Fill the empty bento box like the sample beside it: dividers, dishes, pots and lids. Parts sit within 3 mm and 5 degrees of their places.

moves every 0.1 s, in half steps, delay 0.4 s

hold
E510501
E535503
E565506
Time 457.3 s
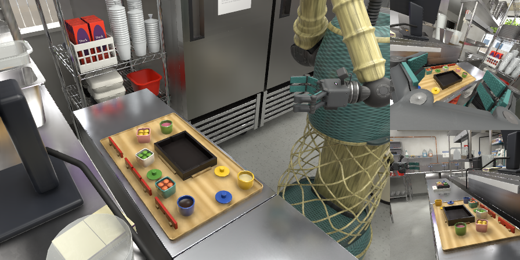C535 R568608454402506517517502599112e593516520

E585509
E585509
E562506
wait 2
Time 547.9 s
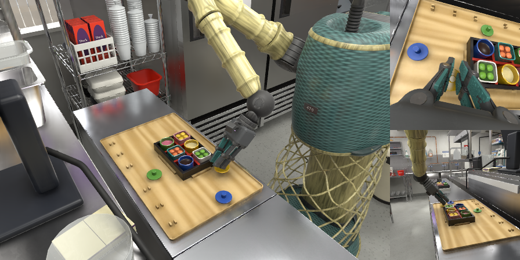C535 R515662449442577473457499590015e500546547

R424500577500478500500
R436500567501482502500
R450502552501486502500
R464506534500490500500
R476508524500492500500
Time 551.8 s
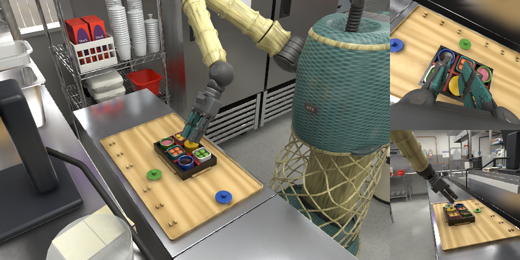C535 R495654464454577456430499571044e496551591

R546502407497482500500
R543504406498484501500
R543506409497484503500
R541516416496484501500
R533526431497486500500
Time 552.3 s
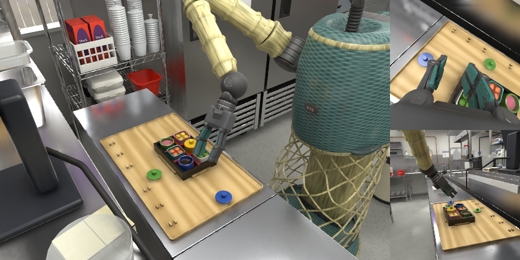C535 R508654436462576448419499559046e496548565

R518532457
R510530481498496501500
R503518495
hold
R498502501
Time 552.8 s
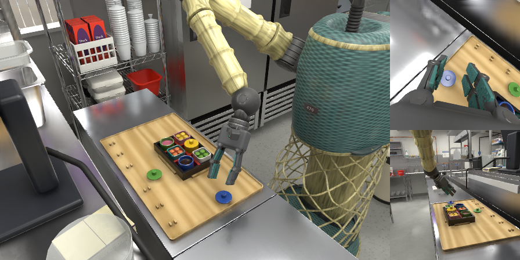C535 R516659419467575443413499550046e496552545

hold
hold
hold
hold
R497512500500500500483
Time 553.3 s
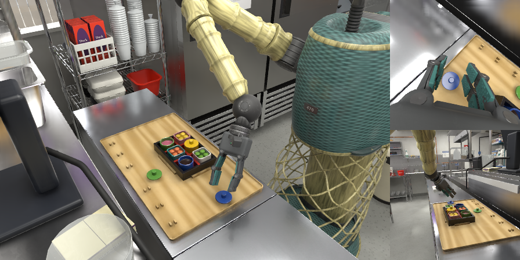C535 R516662419467575442413499549046e495554543

R496526501
R496532501
R497530500
R500526500
R500522500
hold
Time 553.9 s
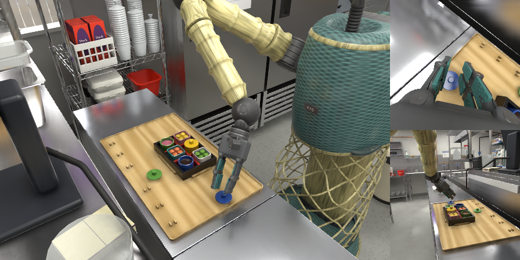C535 R516666419467575443413499549029e493557542

R500504500
hold
R503500500500500500471
hold
R500500500
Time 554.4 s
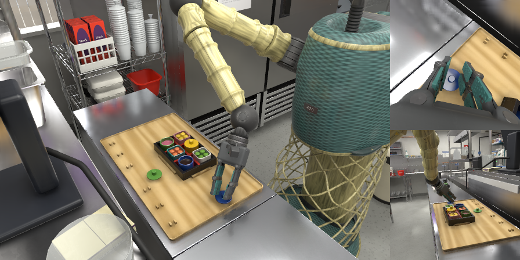C535 R515671419467575442413499549029e491561541

hold
hold
hold
hold
hold
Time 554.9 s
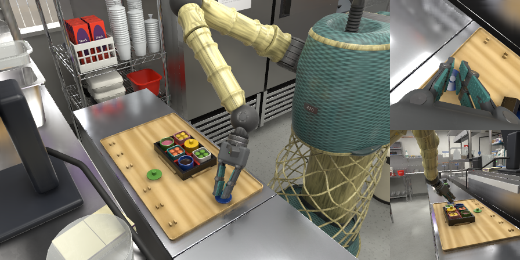C535 R515671419467575442413499549014e491561541

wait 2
R502480499
R500456500
R495432507502502499500
R488422516500506500500
R466442540500516500500
R442472564500526500500
R428492576500530500500
R427498580500532500500
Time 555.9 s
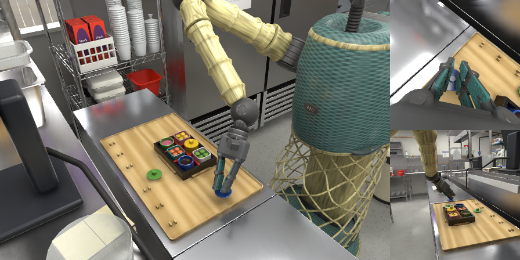C535 R514658420466575443414499551014e495552547

R431500579501532502500
R435502575501530502500
R443502563501526502500
R454504551501520502500
R468508536501516502500
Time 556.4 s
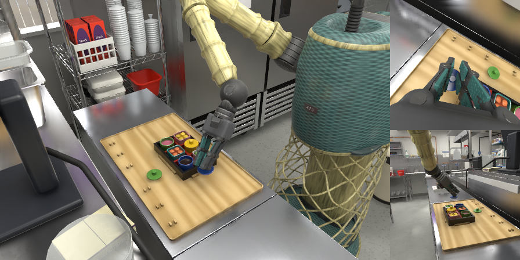C535 R497655440452575454430500572014e494550565

R480510523500510500500
R488506511500506500500
hold
hold
hold
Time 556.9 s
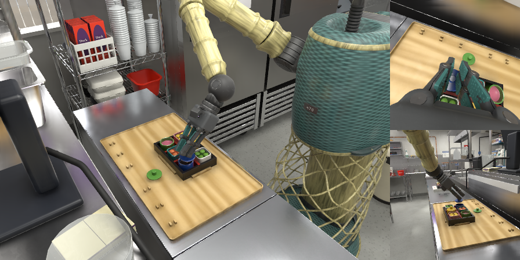C535 R486656452445574462443499582014e493552574

hold
hold
hold
hold
hold
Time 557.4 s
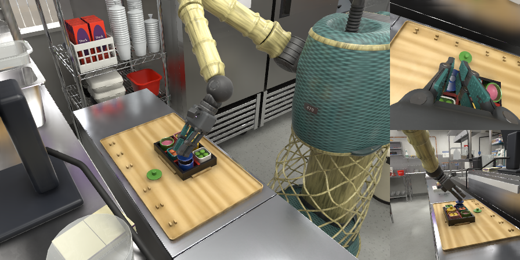C535 R485656453444574463444500583014e493552574

R503508500
R504514502
R503516500
R503514500
R503512500
R502510499500498500500
R500506500
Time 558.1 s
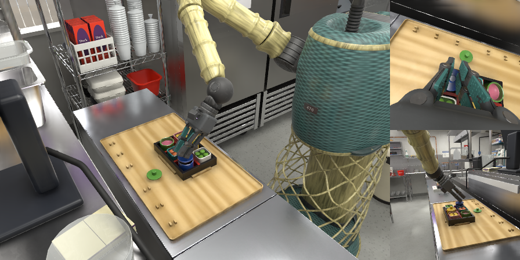C535 R485659453444574463444499583014e492553573

hold
hold
hold
R502502499500500500510
hold
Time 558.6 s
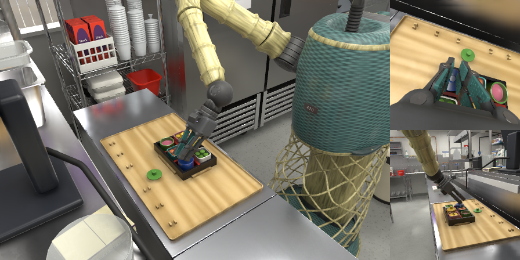C535 R486661453445574463444500583014e492554573

hold
hold
hold
hold
R500482500
R496464498
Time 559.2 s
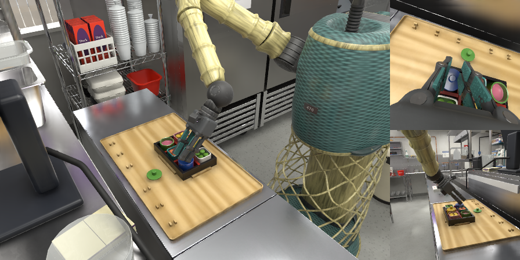C535 R486661453445574463444500583025e491554572

R469460492500498500500
R439468485500494500521
R415484479500490500500
R409500478498488501500
R415516482498490501500
R430526484498492501500
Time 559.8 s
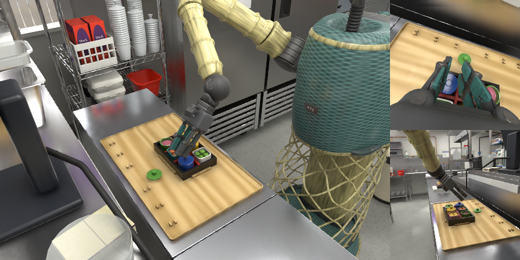C535 R479654451445575462442499581025e493552576

R455532489498494501500
R480530496
R496518498
R502508499
hold
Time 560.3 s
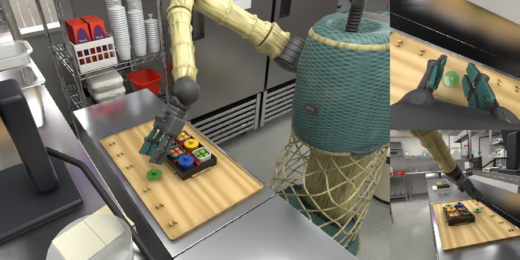C535 R459660447449574457435500576046e489559577

hold
hold
hold
hold
R500516500500500500483
R498532501
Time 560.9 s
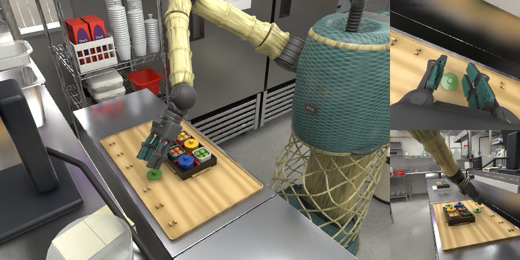C535 R458661447449574456435500576046e488561577

R498538501
R500532500
R503528500
R503522500
R500514500501500502500
hold
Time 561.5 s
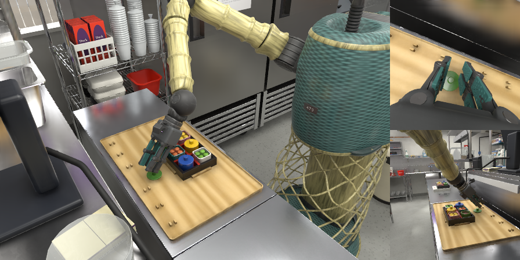C535 R458668447449574457435500576029e486565575

hold
R502500499500500500471
hold
R500502500
hold
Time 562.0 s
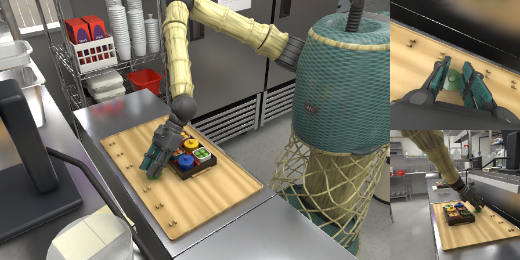C535 R458672447448574457435499576029e485566574

hold
hold
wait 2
R500480500
R501458502
R504432507
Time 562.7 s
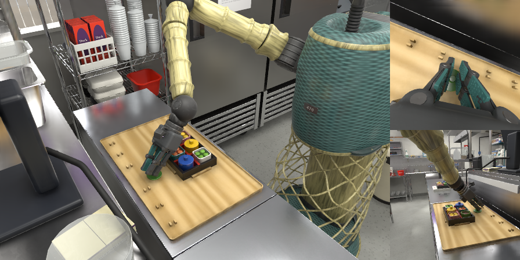C535 R458672447448574457435499576015e485567574

R509422519500502500500
R515440551500506500500
R520470584500508500500
R523492599500508500500
R524500601500510500500
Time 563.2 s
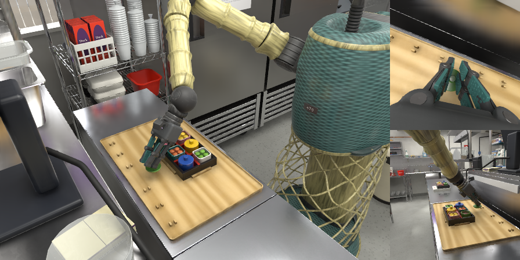C535 R459659449448574457435499576015e489559579

R523504584502510499500
R520504568502508499500
R514508549
R509510535500504500500
R505508517
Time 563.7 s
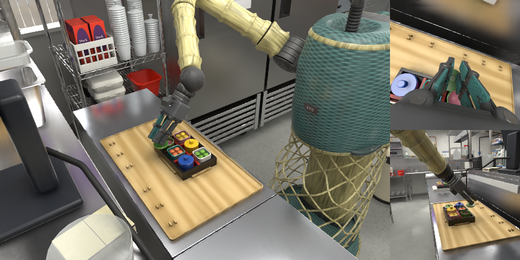C535 R465655473445573460442500581015e493559603

hold
hold
hold
hold
R500500500
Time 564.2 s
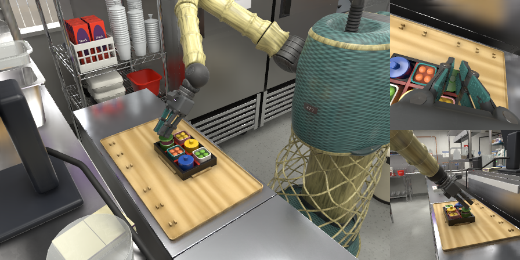C535 R467657481444574462444500583015e495562610

hold
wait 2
R503506497
R506512498503500500500
R506514498
R503512497500500500500
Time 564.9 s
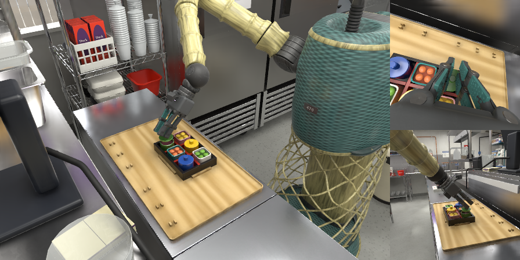C535 R467657481444574462444500583015e495562610

R502512499
R499510498
R499506498
hold
hold
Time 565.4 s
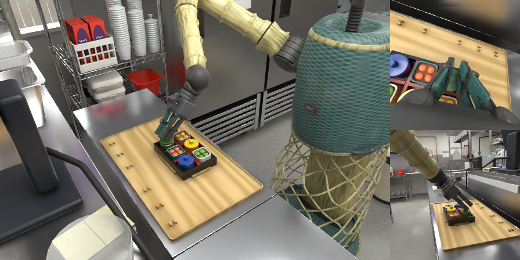C535 R468660480444574463444499583015e493563608

R500500500500500500510
hold
R502500499
hold
hold
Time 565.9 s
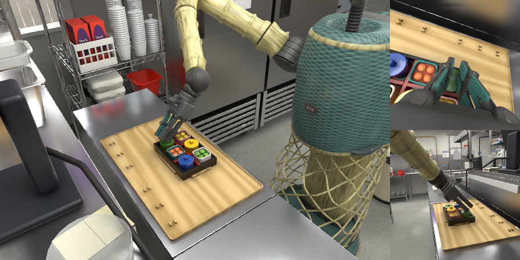C535 R468661480444574463444499583015e493563608

hold
R502478499
R504454499
R518428500
R540420500502500499540
R568432499502500499540
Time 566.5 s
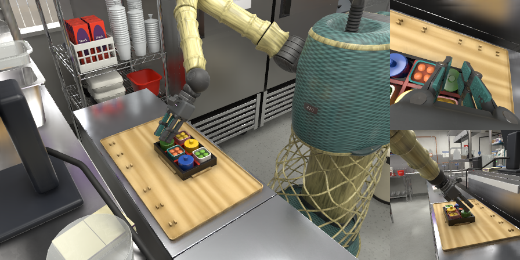C535 R468661480444574463444499583025e493562608

R591452500502500499540
R598466499500500497540
R591474500500500497522
R571480499502500499500
R547488499
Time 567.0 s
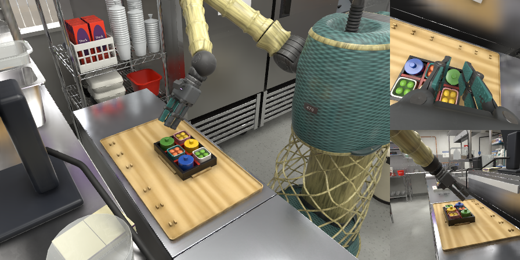C535 R479644480444574463444499583051e502552611

R523494499
hold
R500500500
hold
hold
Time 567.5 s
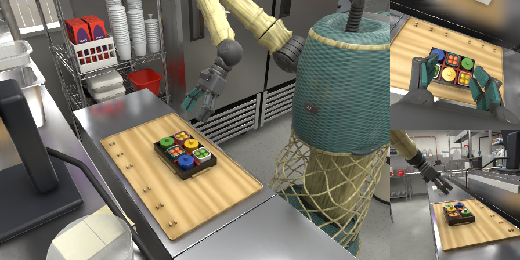C535 R497638480445575463444500583085e506545608

hold
hold
hold
hold
hold
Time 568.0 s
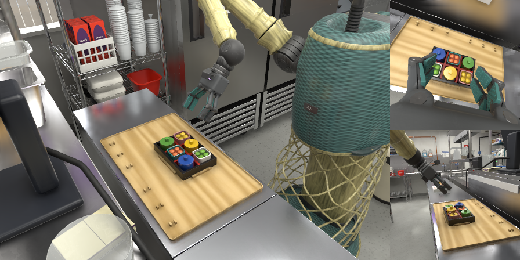C535 R497638480445575463444500583085e506545608

hold
hold
hold
hold
hold
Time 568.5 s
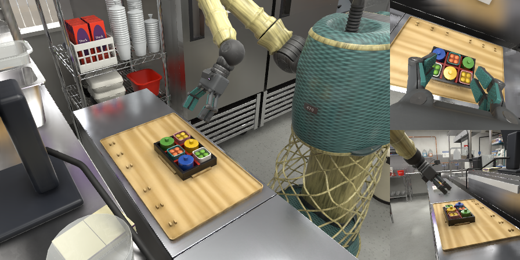C535 R497638480445575463444500583085e506545608

done
